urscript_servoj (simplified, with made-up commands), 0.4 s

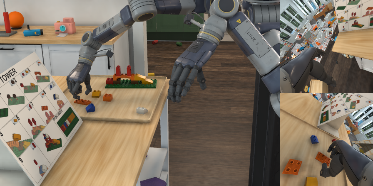R joints -12 90 125 61 -67 -69 -112, 610 -224 27, 1 2 -100, 66 75 2, 26, tips 17 18 107, 16 75 107, 6 44 74, -10 40 66, -21 39 60. L joints 77 60 -51 131 50 -116 44, 369 345 231, 1 0 -100, -91 -42 -1, 96, tips 15 12 123, 21 -106 124, 4 -106 125, -13 -107 122, -28 -104 102. Torso joints 557. Base. Camera 714 1312 617, -20 -91 -36, -97 23 -4
right: servoj([-0.2063, 1.5692, 2.1837, 1.0625, -1.1688, -1.1966, -1.9529])
right: rq_move(185)
right: set_thumb([0.017, 0.018, 0.107])
right: set_index([0.016, 0.075, 0.107])
right: set_middle([0.006, 0.044, 0.074])
right: set_ring([-0.010, 0.040, 0.066])
right: set_little([-0.021, 0.039, 0.060])
left: servoj([1.3477, 1.0440, -0.8891, 2.2931, 0.8723, -2.0178, 0.7604])
left: rq_move(0)
left: set_thumb([0.015, 0.012, 0.123])
left: set_index([0.021, -0.106, 0.124])
left: set_middle([0.004, -0.106, 0.125])
left: set_ring([-0.013, -0.107, 0.122])
left: set_little([-0.028, -0.104, 0.102])
set_torso([0.557])
set_base([0.000, 0.000, 0.0000])

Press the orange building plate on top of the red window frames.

right: servoj([-0.2007, 1.5689, 2.1921, 1.0573, -1.1742, -1.1907, -1.9548])
right: set_thumb([0.016, 0.018, 0.107])
right: set_middle([0.006, 0.044, 0.075])
right: set_ring([-0.010, 0.040, 0.067])
left: servoj([1.3457, 1.0470, -0.8863, 2.2919, 0.8750, -2.0199, 0.7617])
